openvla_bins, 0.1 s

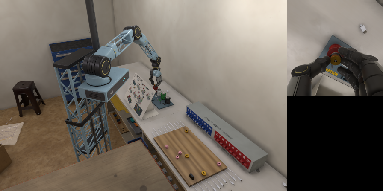R 124 -122 2158, 1 85 53, 82 29 -49, 24, tips 0 -23 176, 30 16 177, 0 24 178, -30 18 176. Base. Camera 1156, -2 -85 -53

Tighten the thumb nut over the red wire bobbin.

128 128 128 129 159 147 16 128 128 128 128 128 128 128 128 128 128 128 128 128 128 128
